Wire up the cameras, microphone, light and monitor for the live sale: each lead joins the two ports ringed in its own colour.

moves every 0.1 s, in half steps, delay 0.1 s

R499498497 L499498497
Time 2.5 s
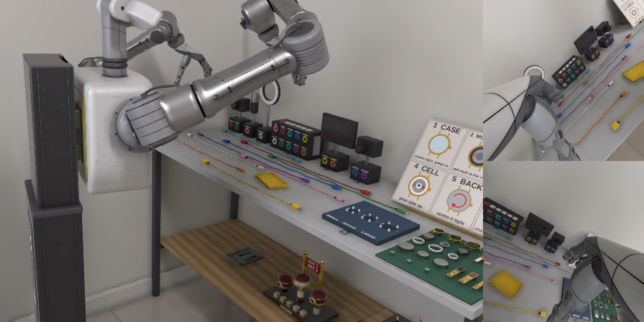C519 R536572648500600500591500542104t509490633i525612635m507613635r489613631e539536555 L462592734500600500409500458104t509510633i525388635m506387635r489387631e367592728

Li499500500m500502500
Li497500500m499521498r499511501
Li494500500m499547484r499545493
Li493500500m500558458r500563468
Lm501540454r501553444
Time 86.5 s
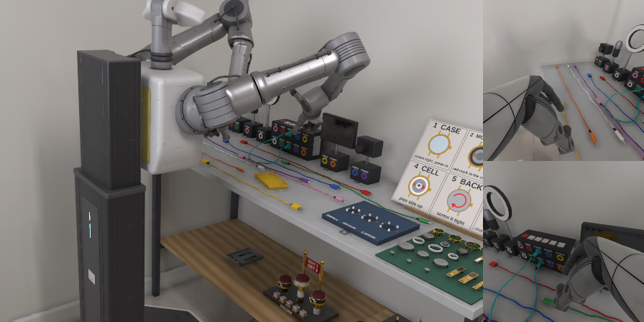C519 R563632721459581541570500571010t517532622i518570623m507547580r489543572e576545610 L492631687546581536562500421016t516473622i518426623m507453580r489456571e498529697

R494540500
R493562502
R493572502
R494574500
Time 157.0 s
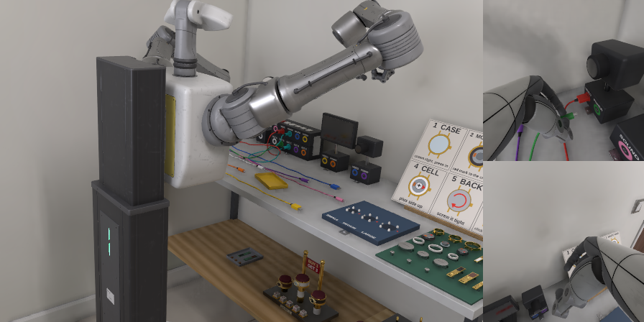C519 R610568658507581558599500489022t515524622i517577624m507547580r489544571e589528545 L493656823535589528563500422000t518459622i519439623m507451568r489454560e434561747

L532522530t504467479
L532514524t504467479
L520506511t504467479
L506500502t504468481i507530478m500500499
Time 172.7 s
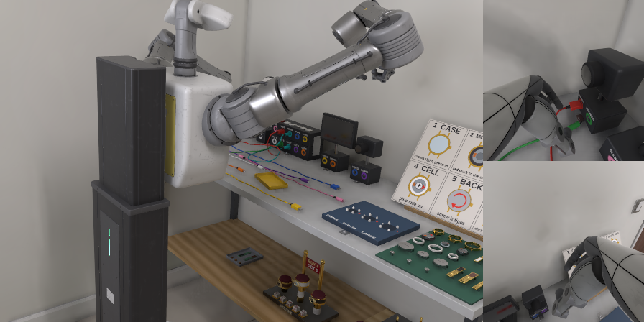C519 R610568658507581558599500489022t515524622i517577624m507547580r489544571e589528545 L494653825541584535564500423022t515476622i517421624m507453580r489457571e431562747

L489496488
hold
hold
hold
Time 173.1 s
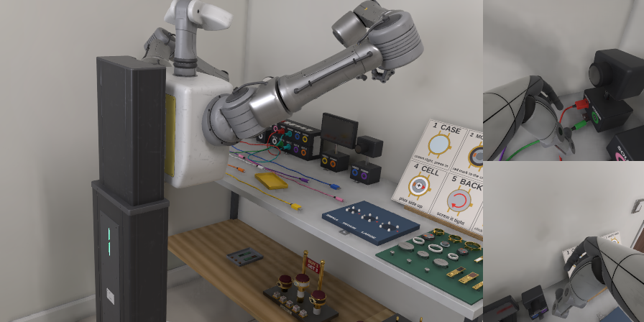C519 R610568658507581558599500489022t515524622i517577624m507547580r489544571e589528545 L493653823541584535564500423022t515476622i517422624m507453580r489457571e429561747

L508506503503494499500t500497500i500504500
L514514509503488497500t501495500i500505500
L517520512503486497500i501505500
L517518512503488499500t501495500i501505500
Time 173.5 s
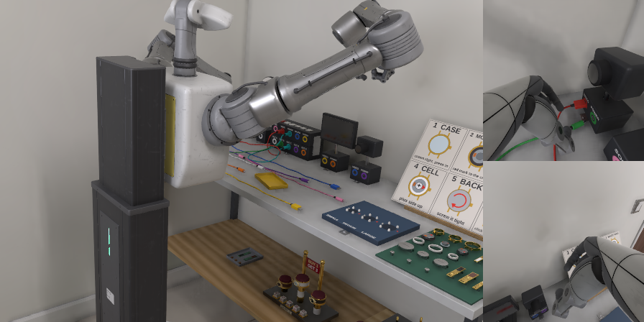C519 R610568658507581558599500489022t515524622i517577624m507547580r489544571e589528545 L495657826540583539570500428015t516472622i518427624m507453580r489457571e435564748

L518518510503488499500t500496499i500504499m500500499
L516520510503486497500t501485495i502515494m500500497r500500498
L514522509503488497500t500499500i500501500m500499500r500500501
L510526508503490499500r500500501
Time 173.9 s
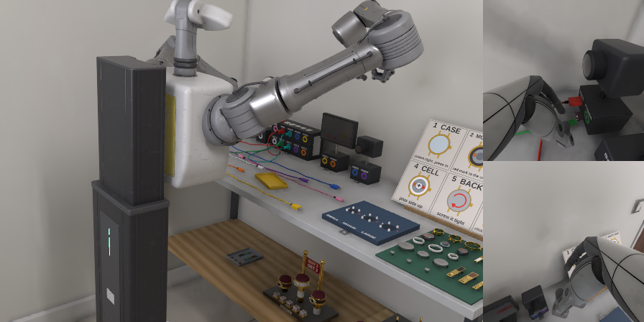C519 R610568658507581558599500489022t515524622i517577624m507547580r489544571e589528545 L498661828538582543575500434001t518462620i519437621m507453578r489457570e442569749

L507526504i499493503
L502526501m500500501
L501516498
hold
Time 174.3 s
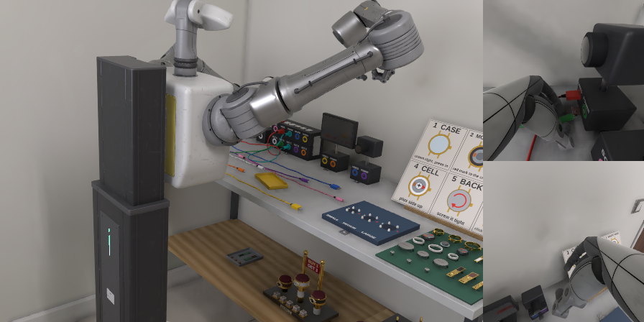C519 R610568658507581558599500489022t515524622i517577624m507547580r489544571e589528545 L499666829537581545577501436010t517468622i519431623m507453580r489457571e446574749

hold
Li499498501
Lt500499500i499500500
Lt501496500i500504500
hold
Lt501496500i501505500
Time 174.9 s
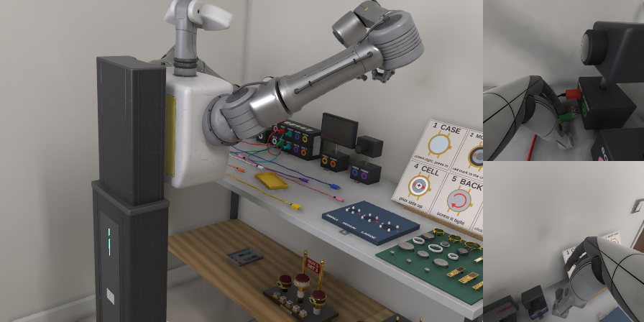C519 R610568658507581558599500489022t515524622i517577624m507547580r489544571e589528545 L499666829537581545577501436006t517465622i518433623m507453580r489457571e446574749

Lt501496500i501505500
hold
Lt500496501i500504501
Lt500499500i500502499
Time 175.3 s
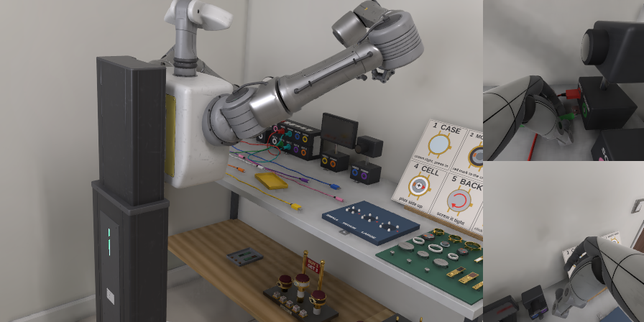C519 R610568658507581558599500489022t515524622i517577624m507547580r489544571e589528545 L499666829537581545577500436001t518462622i519437624m507453580r489457571e446574749

Lt501494498i501506497m500500497r500500498
Lt501489496i502511494r500500497
L499498497t501489497i502512495m500500496r500500497
L499492497t501489497m500500497r500500497
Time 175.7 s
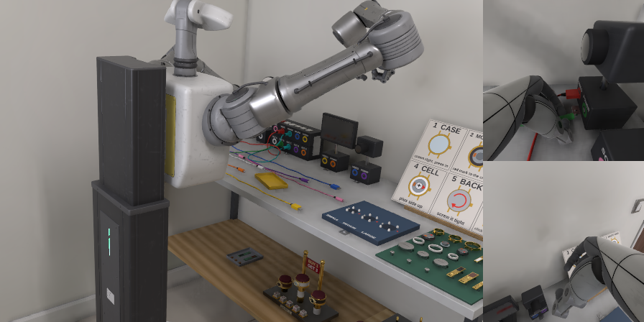C519 R610568658507581558599500489022t515524622i517577624m507547580r489544571e589528545 L499666829537582545577500436000t518461622i519439623m507453577r489457568e446574749

L497484497t501490497m500500497r500500497
L495476496t501491497i502509496m500500497r500500497
L492472493t501494498i501506497m500500497r500500497
L489470488t500495499i500505498m500500497r500499497
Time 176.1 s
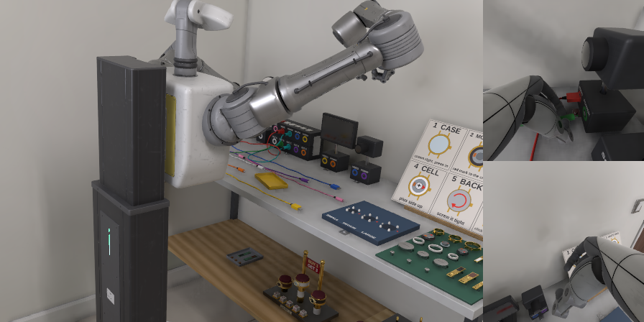C519 R610568658507581558599500489022t515524622i517577624m507547580r489544571e589528545 L499663829537582545577500436000t518461622i520439624m507453573r489457565e444571749

L487470487m500500497r500499497
L492480491m500500497r500499498
Lm500499498r500499499
hold
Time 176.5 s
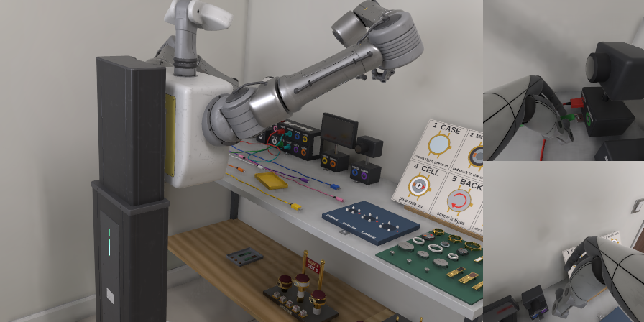C519 R610568658507581558599500489022t515524622i517577624m507547580r489544571e589528545 L497659828537582545577500436000t518461623i519439624m507452570r489455562e441568749

L499498497
L496494494t501493497i502507496m500500501
L479486482500502500500t501488495i502512493
L462476468497506503500t502482492i504517490r500499500
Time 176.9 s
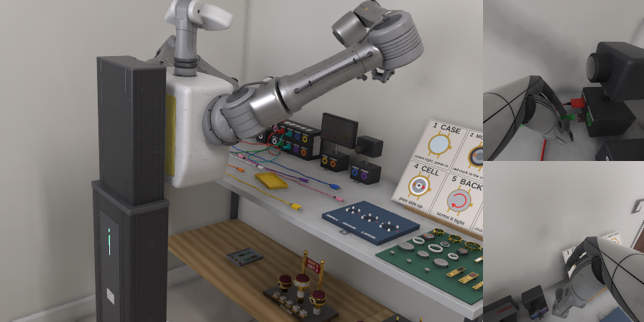C519 R610568658506581558599500489022t515524622i517577624m507547580r489544571e589528545 L495658826537582544576500436000t518461622i519439624m507452570r489455562e439567748

L459474465491516508500t502482493m500500499r500499499e452466492
L469480473487522513500t502479491i504520488m500500498
L492490491487522513500t502480491r500499498
L514500509490520511500t501483493i503516491
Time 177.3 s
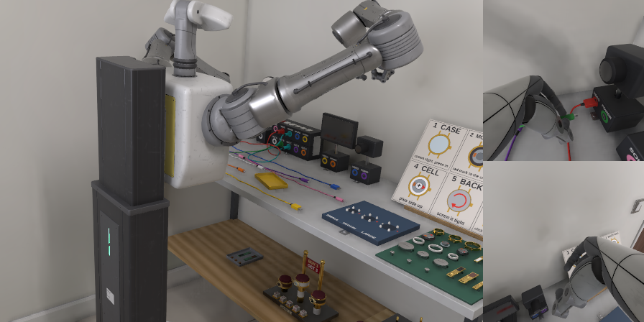C519 R610568658507581558599500489022t515524622i517577624m507547580r489544571e589528545 L490655821536588532566500425000t518460622i520440623m507452568r489453560e430561747

L530510523494512506500t502483493
L535514527t502483493
L536516525t502481492i501518490
L530514523t503478489i501521487
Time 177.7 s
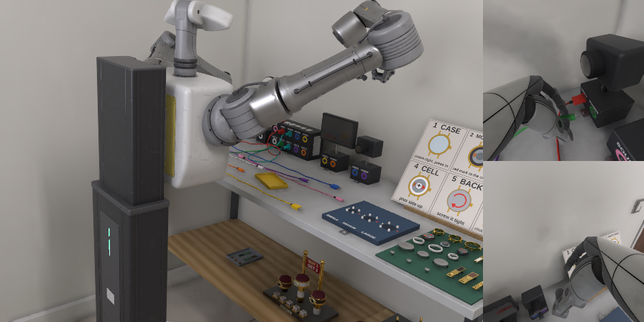C519 R610568658507581558599500489022t515524622i517577624m507547580r489544571e589528545 L497659827535589529563500423000t518460622i520440623m507452568r489453560e437566748

L517508512t503474487i503524484
Lt504471484i506526481
Lt503475487i505523485m500499499
L499496497t502481491i503518489m500499498r500500499
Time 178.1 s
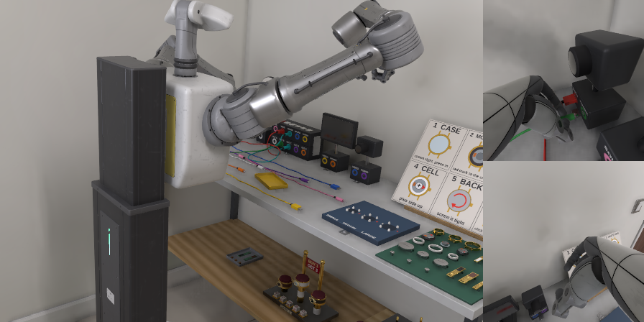C519 R610568658507581558599500489022t515524622i517577624m507547580r489544571e589528545 L499660828535589529563500423000t518460622i519440623m507452568r489453560e440568749

L501496498t502483492i503516491
L506496500503500499500t502483493
L510494501503502497500t502483493m500500501r500500501
L509494503t502483492
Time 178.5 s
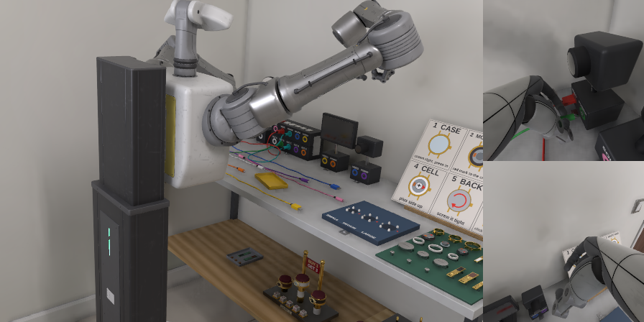C519 R610568658507581558599500489022t515524622i517577624m507547580r489544571e589528545 L500660829536588530563500422000t518460622i520440623m507451567r489453559e441568749

L507494504t502483492
L503498503t502483492
L499502504
L497502503
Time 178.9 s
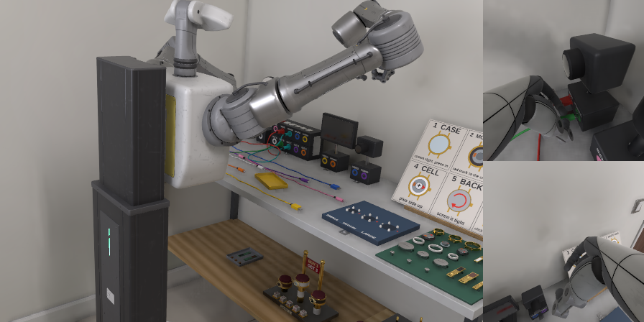C519 R610568658507581558599500489022t515524622i517577624m507547580r489544571e589528545 L501660830537588530563500422000t518460622i520440623m507451567r489453560e442569749

L497502503
L501500503t503479490i503519488
L506498502t504475488i504521486
L510496501t504471485i505524483
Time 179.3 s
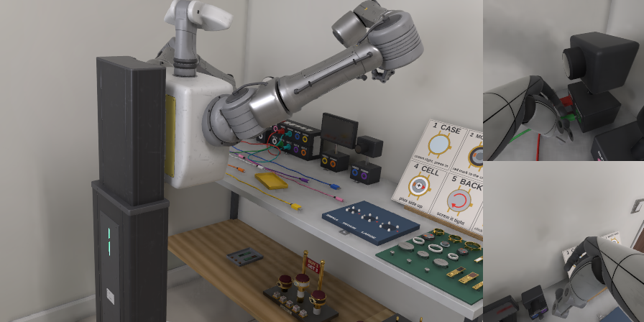C519 R610568658507581558599500489022t515524622i517577624m507547580r489544571e589528545 L501660831537588530563500422000t518461622i520441623m507451567r489453560e442570749

L510494501t505468483i506527481
Lt505465480i507529478
Lt506464478i508530476
Lt506464478
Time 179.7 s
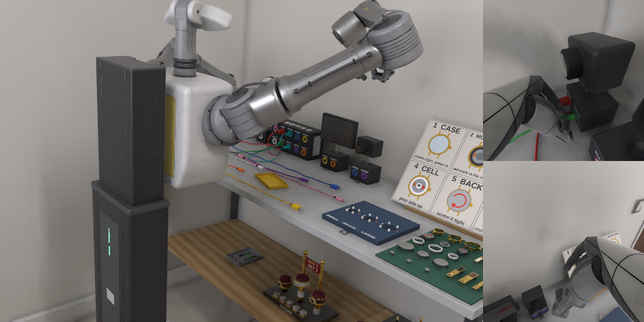C519 R610568658507581558599500489022t515524622i517577624m507547580r489544571e589528545 L501660831536588530563500422000t518460622i519440623m507451567r489453560e443570749

Lt506464478
L506496502t506464478
L509496505t506464478
L513496506t506464478
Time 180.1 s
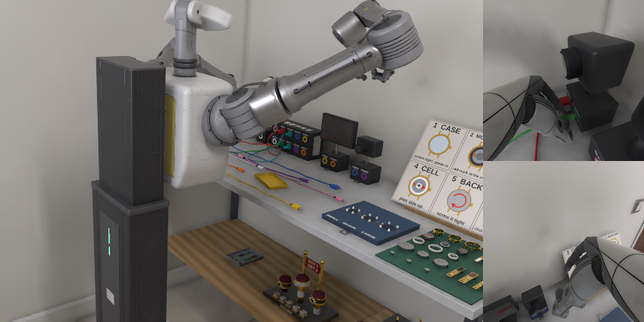C519 R610568658507581558599500489022t515524622i517577624m507547580r489544571e589528545 L502660831536588530563500422000t518460622i519440623m507451567r489453560e443570749

L514496509t506464478
L516496510t505465479i508531475
Lt505465479
L511496506t505465479
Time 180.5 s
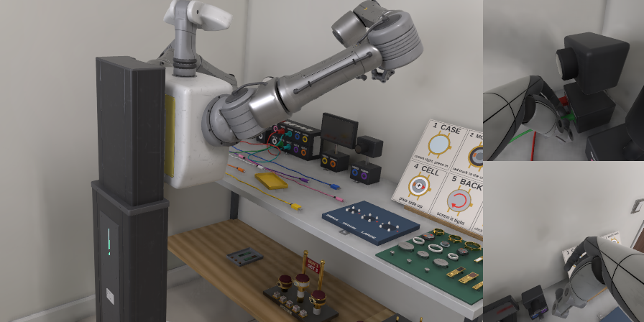C519 R610568658507581558599500489022t515524622i517577624m507547580r489544571e589528545 L503660832536588530563500422000t518460622i519441623m507451567r489453560e445571749

Lt505465479
Lt505465479
L509496505t505465479
L504494501t505465479
L499494496t505465479
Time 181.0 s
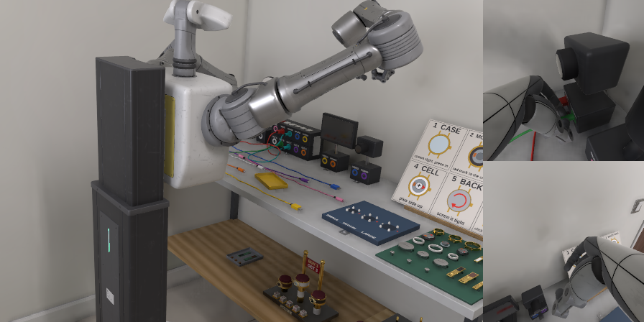C519 R610568658507581558599500489022t515524622i517577624m507547580r489544571e589528545 L503660832536588530563500422000t518460622i519440623m507451567r489453560e444571749

L498494495t505465479
Lt505465479
Lt505465479
Lt504469483i507528479
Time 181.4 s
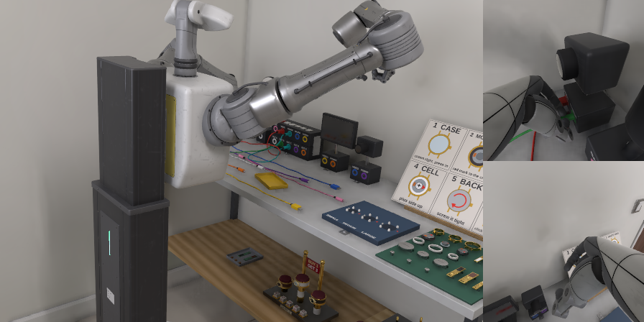C519 R610568658507581558599500489022t515524622i517577624m507547580r489544571e589528545 L503660832537588530563500422000t518460623i519440623m507451567r489453560e444570749

Lt502478489i504521487m500500499r500500499
Lt501492497i502508496r500500499
L501496498t500501500i500499500m500500501r500500501
L501498498m500500501r500500501
L499496496t500501500i499499500
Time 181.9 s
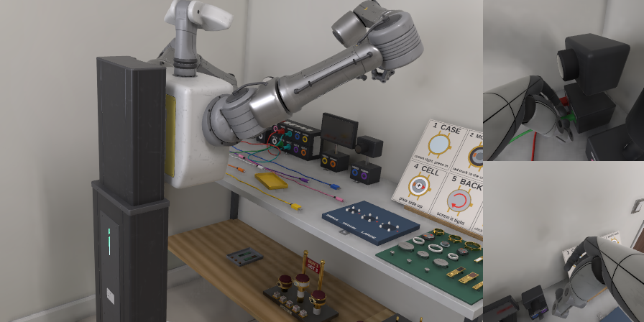C519 R610568658507581558599500489022t515524622i517577624m507547580r489544571e589528545 L502660832537588530563500422001t518462623i519439624m507451568r489453560e444570749

L491480489i500499500
L481458481t500503499i500497499
L477442469500504500500t499506500i499493500m500501503r500501503
L479436455500508500500t499509500i499491500m500502507r500503506
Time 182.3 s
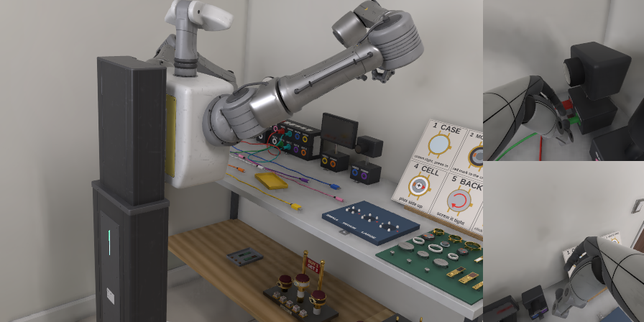C519 R610568658506581558599500489022t515524622i517577624m507547580r489544571e589528545 L500653828537588530562500422005t517464622i519435623m507451568r489453561e437564748

L493434439500516500500t499508500i499491500m500502508r500503507e448450486
L511434424501524498500m499501508r500502507e444452483
L521436412501530498500i499497500e445458481
L525440409501532498500m500500503r500500503e447468482
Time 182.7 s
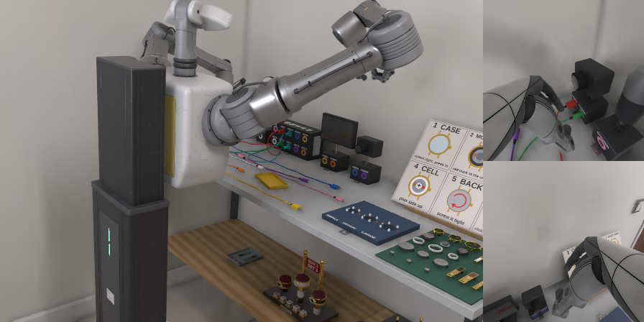C519 R610568658506581558599500489022t515524622i517577624m507547580r489544571e589528545 L501640814542587524549501413016t516472622i518426623m506453578r489457570e424554744

L532450407501534498500m500500502e457474483
L540462406499536497500r500500501
L549478407499538497500
L552490408499540496500
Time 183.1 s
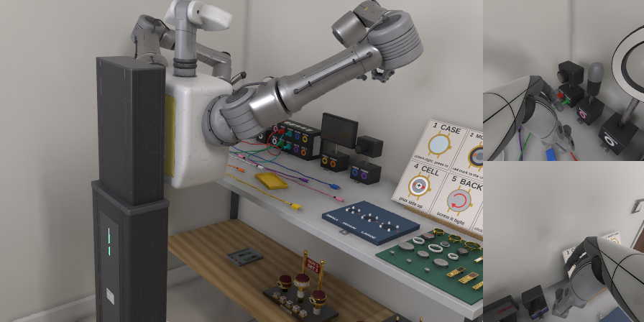C519 R610568658507581558599500489022t515524622i517577624m507547580r489544571e589528545 L509632794548587514526501403016t516472622i517426623m507453580r489457571e416550741

L556498411499540496500
L556500411499538497500e514494503
L557502412499538497500e522494503
L557502414499538496500e524496504
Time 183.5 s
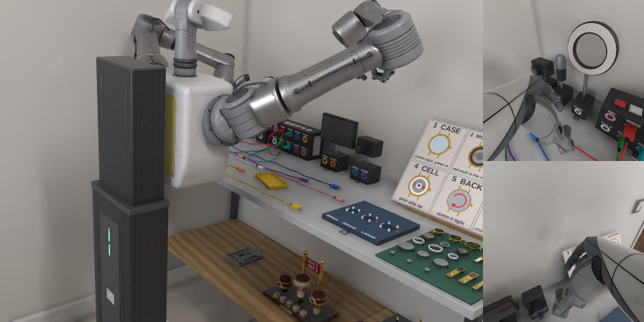C519 R610568658507581558599500489022t515524622i517577624m507547580r489544571e589528545 L521632775552585500499501400016t516472622i517426623m507453580r489457571e417549742

L557504414499538496500e530500506
L555502413499540497500
L555502413499540497500
L554502415498538495500
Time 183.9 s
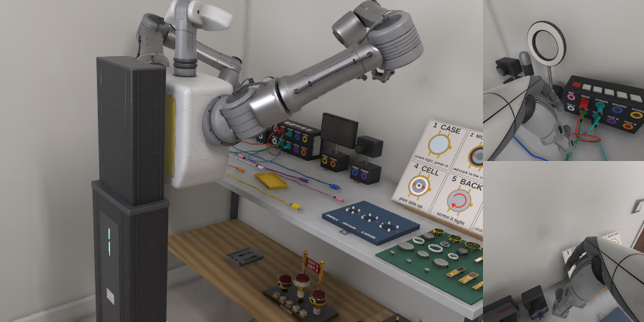C519 R610568658507581558599500489022t515524622i517577624m507547580r489544571e589528545 L532633757551584485471501404016t516472622i517426623m507453580r489457571e423548742

L556504416498538495500e549498506
L557502414497538497500
L557498414499538497500
L555496413499536497500
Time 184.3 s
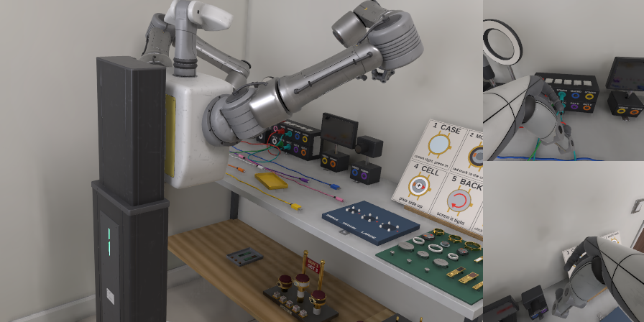C519 R610568658507581558599500489022t515524622i517577624m507547580r489544571e589528545 L544633738547583470446500416016t516472622i517426623m507453580r489457571e433548743

L553492412497536497500e565484497
L548488415497536497500e566476491
L538488431497530497500e559476488
L527490450499520497500
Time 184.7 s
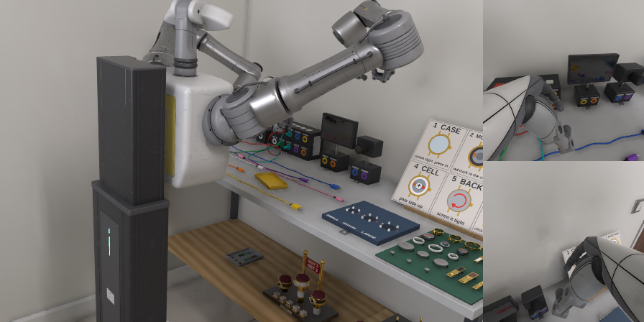C519 R610568658507581558599500489022t515524622i517577624m507547580r489544571e589528545 L554632721539582458427500432016t516472622i517426623m507453580r489457571e445544742

L513494473498510499500
L504496489498504499500
hold
hold
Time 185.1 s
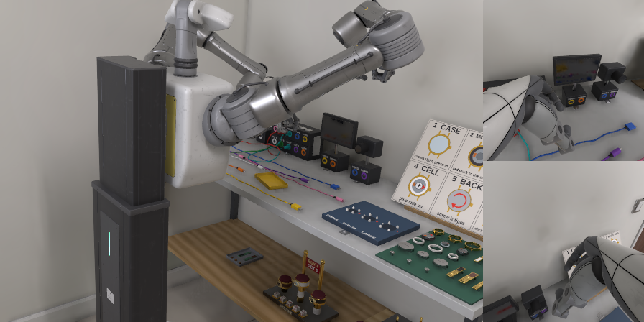C519 R610568658507581558599500489022t515524622i517577624m507547580r489544571e589528545 L556631717538581456424500435016t516472622i517426623m507453580r489457571e448542741

hold
hold
L496500499
L496502499
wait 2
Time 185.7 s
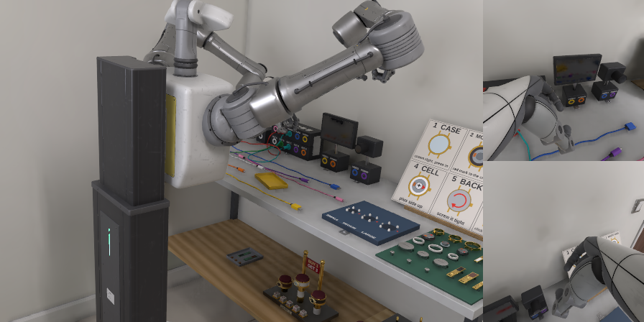C519 R610568658507581558599500489022t515524622i517577624m507547580r489544571e589528545 L556631718538581456424500435016t516472622i517426623m507453580r489457571e448543741

hold
B500496500
B500486500
B500472500
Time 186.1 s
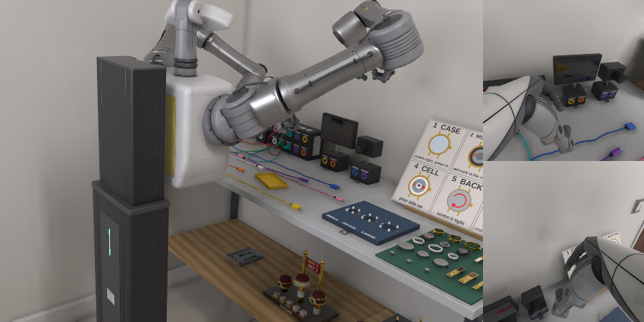C519 R611568657507582557599499489022t515524622i517577624m507547580r489544571e590528543 L556631717538581455424500435016t516472622i517426623m507453580r489457571e449543739

B499458500
B499447500
B499441500
B500439500
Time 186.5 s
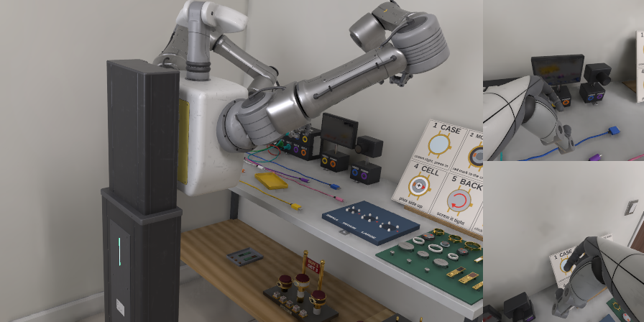C519 R624568639507581558599500489022t515524622i517577624m507547580r489544571e603528526 L570631699538581456424500435016t516472622i517426623m507453580r489457571e462543723

B500441500
B500447500
B499458500
B499471500
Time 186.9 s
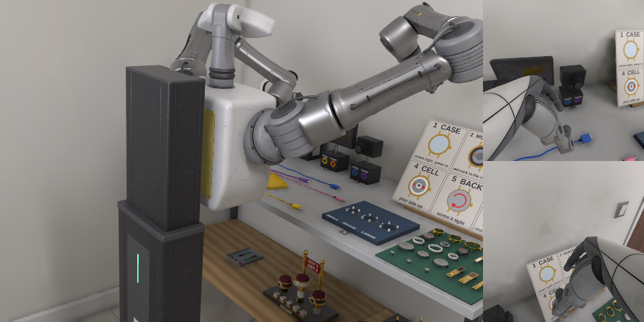C519 R638569622506581558599500489022t515524622i517577624m507547580r489544571e616528509 L584631681537582456424500435016t516472622i517426623m507453580r489457571e475543705

B500486500
hold
hold
hold
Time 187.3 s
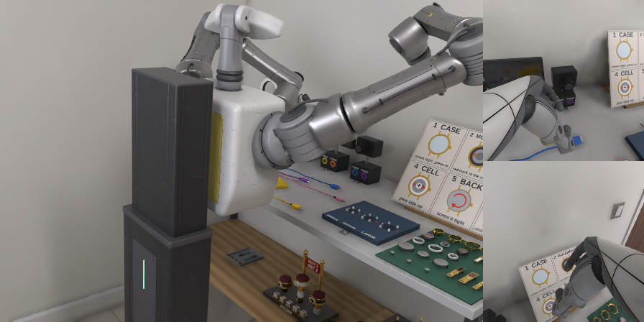C519 R639568621507582558599500489022t515524622i517577624m507547580r489544571e618528507 L585632680538581455424500435016t516472622i517426623m507453580r489457571e477543703

hold
hold
hold
hold
